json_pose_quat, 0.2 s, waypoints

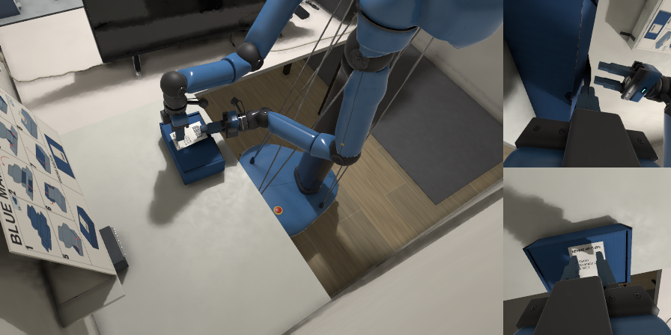R 536 63 918, 2 1 -100, 24 -97 -1, 34. L 445 45 893, 100 3 -9, 9 3 100, 0. Base. Camera 554 779 1877, -21 -48 -85, -97 22 11
{"right": {"position": [0.536, 0.063, 0.918], "rotation": [0.004, -0.993, -0.118, -0.012], "gripper": 0.034}, "left": {"position": [0.445, 0.045, 0.893], "rotation": [0.474, 0.508, 0.536, 0.479], "gripper": 0.000}, "base": [0.000, 0.000, 0.000]}

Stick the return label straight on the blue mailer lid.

{"right": {"position": [0.536, 0.064, 0.894], "rotation": [0.006, -0.993, -0.118, -0.010]}, "left": {"position": [0.445, 0.044, 0.893]}}
